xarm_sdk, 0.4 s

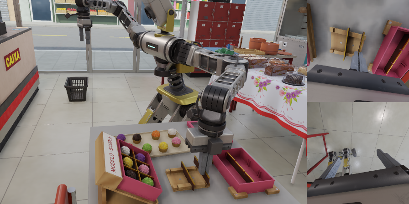R 352 -354 241, 0 0 -100, 0 -100 0, 110. L 332 676 43, 0 0 -100, -95 30 0, 1. Camera 748 1056 455, -49 -78 -38, -86 51 6
right.set_servo_cartesian([352.0, -353.9, 241.5, 180.0, 0.0, -0.1])
right.set_gripper_position(850)
left.set_servo_cartesian([332.0, 675.7, 43.4, -179.8, 0.0, -107.7])
left.set_gripper_position(8)

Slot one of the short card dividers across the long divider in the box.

right.set_servo_cartesian([352.1, -354.0, 241.3, 180.0, 0.0, -0.1])
left.set_servo_cartesian([292.2, 692.7, 76.7, -179.8, 0.0, -84.5])
left.set_gripper_position(0)
